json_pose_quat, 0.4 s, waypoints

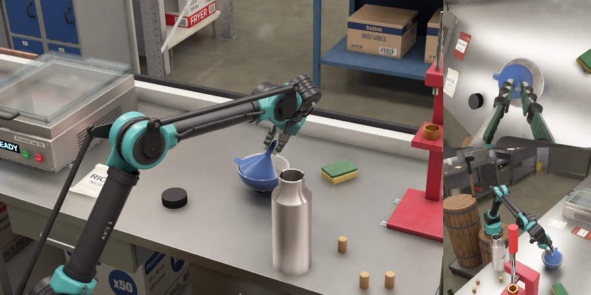R 885 -393 148, 31 42 -86, -7 -89 -46, 17. Camera -926 -851 1204, 82 28 -49, 29 -95 -6
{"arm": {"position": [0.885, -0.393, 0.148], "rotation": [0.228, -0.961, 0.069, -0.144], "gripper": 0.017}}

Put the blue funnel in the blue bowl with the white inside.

{"arm": {"position": [0.885, -0.393, 0.147], "rotation": [0.227, -0.961, 0.069, -0.143], "gripper": 0.044}}
